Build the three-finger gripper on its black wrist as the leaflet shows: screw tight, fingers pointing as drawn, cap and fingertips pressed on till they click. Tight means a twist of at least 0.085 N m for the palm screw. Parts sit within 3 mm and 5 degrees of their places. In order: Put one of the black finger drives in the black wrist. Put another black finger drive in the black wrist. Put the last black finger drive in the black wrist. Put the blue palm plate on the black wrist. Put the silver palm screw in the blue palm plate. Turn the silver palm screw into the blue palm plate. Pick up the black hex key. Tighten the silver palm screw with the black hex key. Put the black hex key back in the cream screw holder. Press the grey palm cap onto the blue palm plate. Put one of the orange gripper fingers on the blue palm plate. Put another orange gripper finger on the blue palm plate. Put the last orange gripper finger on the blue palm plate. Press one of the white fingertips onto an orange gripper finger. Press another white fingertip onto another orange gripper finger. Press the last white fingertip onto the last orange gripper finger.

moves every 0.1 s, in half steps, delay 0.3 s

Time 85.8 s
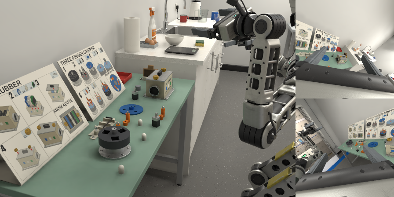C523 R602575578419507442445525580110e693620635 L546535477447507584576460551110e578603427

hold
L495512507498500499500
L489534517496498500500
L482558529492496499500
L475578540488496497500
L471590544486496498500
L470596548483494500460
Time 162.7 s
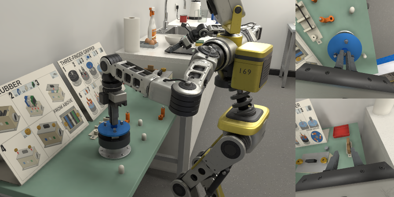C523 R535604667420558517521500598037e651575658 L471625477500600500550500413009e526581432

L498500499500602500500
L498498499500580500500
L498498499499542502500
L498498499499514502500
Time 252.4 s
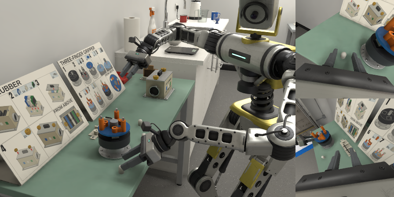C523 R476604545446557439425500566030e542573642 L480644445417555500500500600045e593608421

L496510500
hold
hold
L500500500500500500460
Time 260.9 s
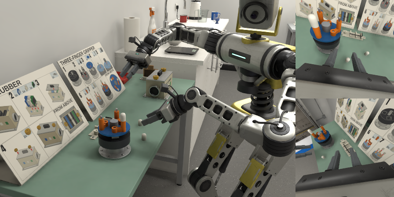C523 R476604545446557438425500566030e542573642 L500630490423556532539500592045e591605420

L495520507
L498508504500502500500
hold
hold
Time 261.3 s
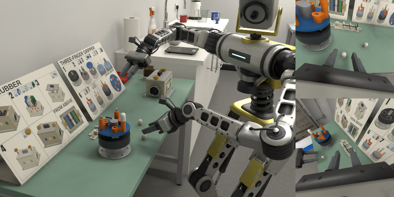C523 R476604545446557439425500566030e542573642 L500641496428556541549500587045e591609423

L493514501e494500504
L487528506
L484534508
L486530507
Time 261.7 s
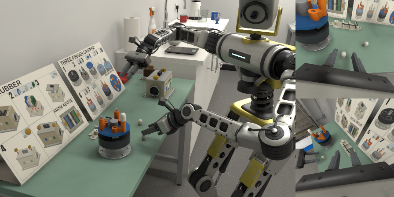C523 R476604545446557439425500566030e542573642 L500643496428556541550500587045e591610423

L491522507
L493516506
L495510502
hold
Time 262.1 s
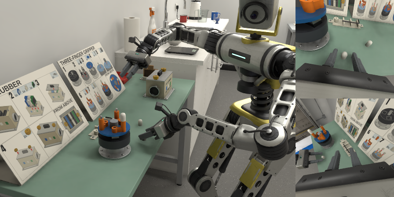C523 R476604545446557439425500566030e542573642 L497649498428556541550500587045e589612426

hold
L500500500501500498460
L500500500501500498460
L500500500500500500473
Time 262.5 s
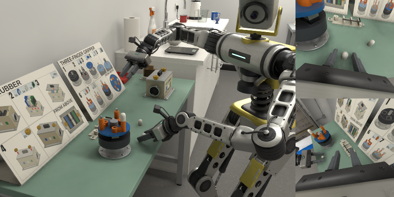C523 R476604545446557439425500566030e542573642 L496651499428556541550500587045e588613427

hold
hold
hold
L503488497
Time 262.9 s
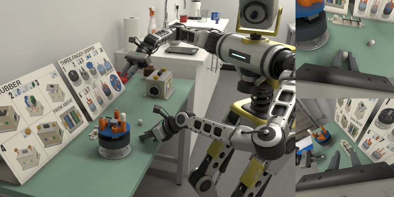C523 R476604545446557439425500566030e542573642 L496651499429556542550500586018e588613427

L509476495
L517462490
L520450487e509470471
L509430482
L494416483
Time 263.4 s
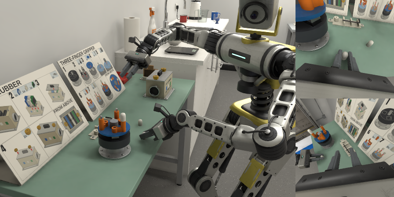C523 R476604545446557439425500566030e542573642 L496649498428556541550500587018e589612426

L473408482
L455412484
L441416487
L433422490e453440515
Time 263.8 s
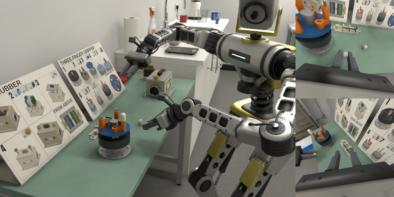C523 R476604545446557439425500566030e542573642 L499634495428556542550500587018e589604421

L428426490e452448524
L428436490e456458528
L435454491
L445472491
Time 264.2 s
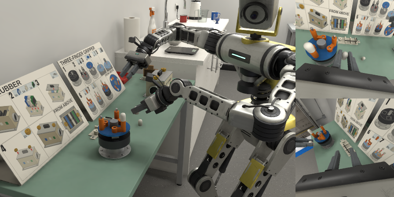C523 R476604545446557439425500566030e542573642 L487617492429557542550500586018e581592422

L464498494
L480516496
L490518498
hold
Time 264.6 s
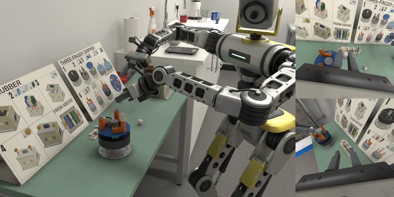C523 R476604545446557439425500566030e542573642 L473606490429557542550500586018e572585428

hold
hold
L502508501
L502516501
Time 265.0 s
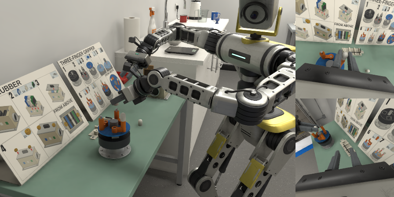C523 R476604545446557439425500566030e541573642 L470609489429556542550500586018e571586430

L502518501
L500514500
L500512500
L500510500
L500512500
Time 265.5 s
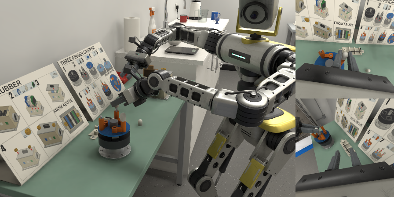C523 R476604545446557439425500566030e542573642 L470611490429556542550500586018e571587430

L500512500
L500512500
L500510500
hold
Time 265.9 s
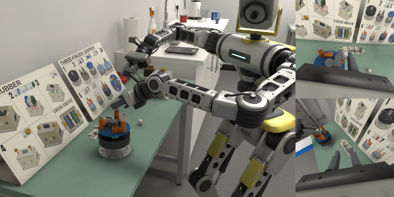C523 R476604545446557439425500566030e542573642 L471613490429556542550500586018e572589430

hold
hold
L500512500500500496500
L501520498498500495500
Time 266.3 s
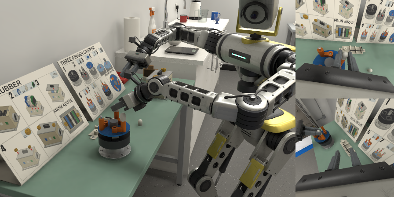C523 R476604545446557439425500566030e542573642 L470615490428556542550500586018e572590430

L503530499496500494500
L503536499497500492500
L503538499
L501534498
L501522498498500495500
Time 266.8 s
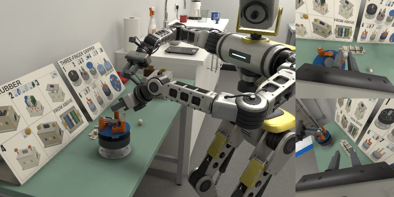C523 R476604545446557438425500566030e542573642 L470615490428556541550500586018e572590430

L500508500499500497500
L500500500501500498500
L500494500500500500500
L500492500
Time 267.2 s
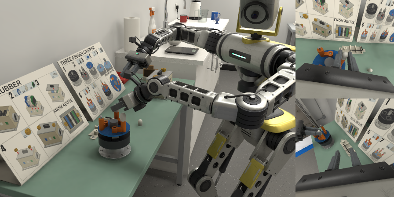C523 R476604545446557438425500566030e542573642 L470615490429557542550500586018e572590430

hold
hold
hold
L500506500
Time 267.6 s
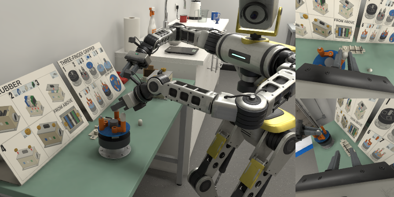C523 R476604545446557439425500566030e542573642 L470615490429557541550500586018e572589430

L500514500501500498500
L500514500
hold
hold
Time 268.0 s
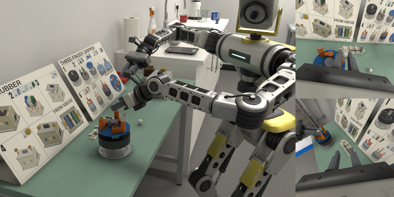C523 R476604545446557439425500566030e542573642 L470615490429557541550500586018e572589430

L500504500
L500500500500500500513
hold
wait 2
L503498499
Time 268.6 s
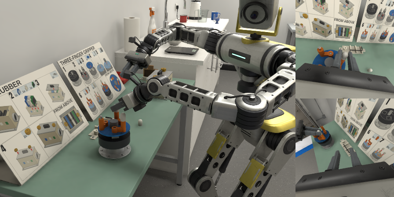C523 R476604545446557439425500566030e542573642 L470615490429557542550499586031e572590430

L509484495
L516468492
L529450492
L544446503500504500514
L557478530500508500500
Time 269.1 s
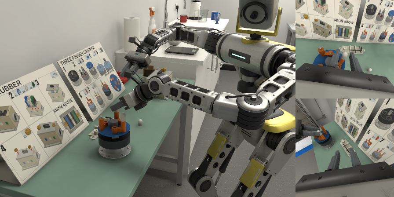C523 R476604545446557439425500566030e542573642 L472613489429556542550500586031e572589430

L562522560500512500500
L557554577500514500500e506528502
L549564580502514501500e499538513
L541572579502516501500e497544518
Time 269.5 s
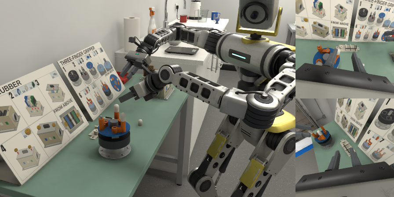C523 R476604545446557438425500566030e542573642 L482606492430556544553500585045e576586424

L536576577502516501500e494548526
L529578572501514503500e494552532
L523580570501514503500e492550536
L514572557500510500500
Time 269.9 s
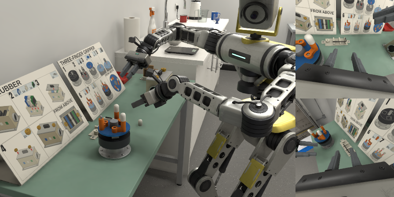C523 R476604545446557439425500566030e542573642 L492620509435556552562500578045e576594427

L504560543500508500500
L500546528500506500500
L497534518
L496518509500502500500
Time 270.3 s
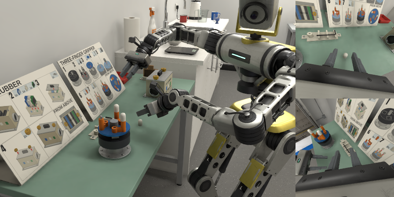C523 R476605545446557439425500566030e542573642 L496636523439555558569500573045e575604434

L498506504
hold
hold
L494514504
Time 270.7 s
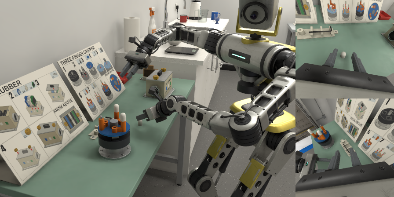C523 R476604545446557439425500566030e542573642 L495642526441555559571500571045e574608438

L489530511
L488534513
L489528511
L490522509
L493518508
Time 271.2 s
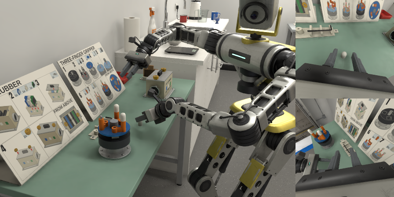C523 R476604545446557439425500566030e542573642 L494645527441555559571500571045e573609440

L497510503
hold
hold
L500500500500500500460
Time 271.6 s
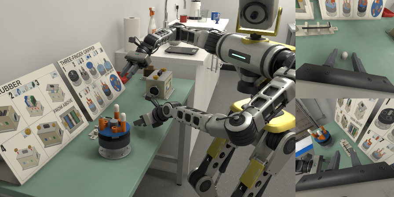C523 R476604545446557439425500566030e542573642 L492650529441555559571500571045e572611443

L500500500500500500460
L500500500500500500460
L500500500500500500482
hold
hold
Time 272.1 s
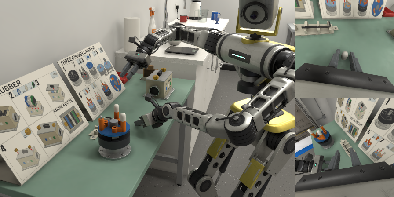C523 R476604545446557439425500566030e542573642 L492651529441555559571500571018e572611443

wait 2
L503488497
L507474492
L515460484e504478474
L518446477
L512426470500496500500
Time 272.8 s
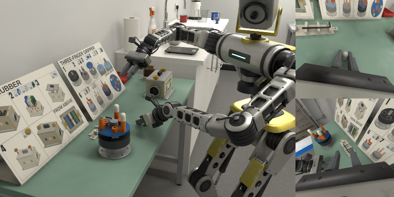C523 R476604545446557439425500566030e542573642 L493649529441555559571500571018e572611443

L502410464500494500500
L489404457500494500500
L476408447500492500500e496438468
L466416441500490500500
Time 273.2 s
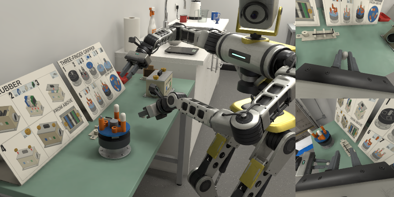C523 R476604545446557438425500566030e542573642 L495639524440555559570500572018e574606436

L458422438500490500500
L450428432500490500500
L446434431500490500500
L443440427500490500500
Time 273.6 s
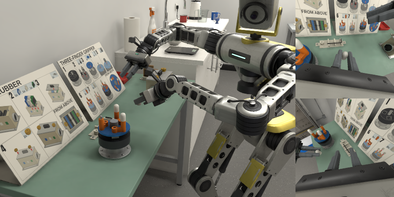C523 R476605545446557439425500566030e542573642 L490617512436555554565500576018e574594430

L439446426500490500500
L435454422499488502500
L433466421499488502500
L434488424500490500500
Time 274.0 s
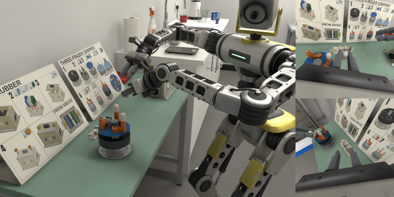C523 R476604545446557439425500566030e542573642 L478603497433555550559500581018e573585427

L437512427500492500500
L455534447499494502500
L472548467499494502500
L487546484
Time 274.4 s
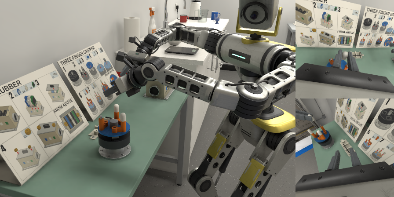C523 R476604545446557439425500566030e542573642 L466597482429555545554500584018e570581430

L492536493500496500500
L496522498
hold
hold
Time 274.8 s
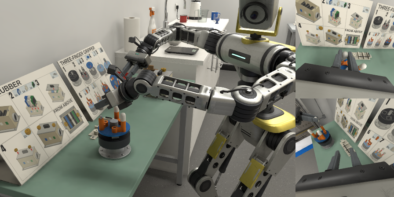C523 R476604545446557439425500566030e542573642 L459607474427554542550500586018e568585434

hold
L503508499
L504514500
L503516499
L500512500
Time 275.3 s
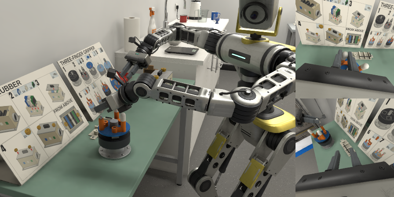C523 R476604545446557439425500566030e542573642 L458609474427554542549500587018e568587434

L500512500
L500512500
L500512500
L500512500
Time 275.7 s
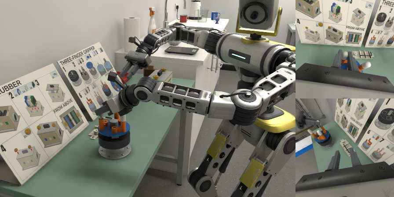C523 R476604545446557439425500566030e542573642 L459612474427554542550500587018e568588434

L500512500
L500510500
L500506500
hold
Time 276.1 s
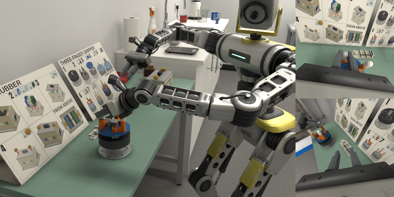C523 R476604545446557439425500566030e542573642 L459614474427554542549500587018e569589434

hold
L500512500499500497500
L500520500498500495500
L502530501497500492500
L502536501
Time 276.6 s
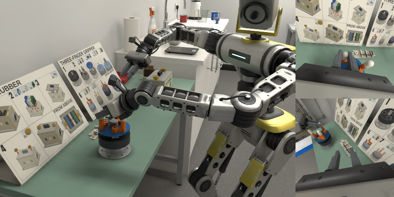C523 R476604545446557439425500566030e542573642 L459615474427554542549500587018e569590434

L503538499
L503534499
L502522501498500495500
L500508500499500497500
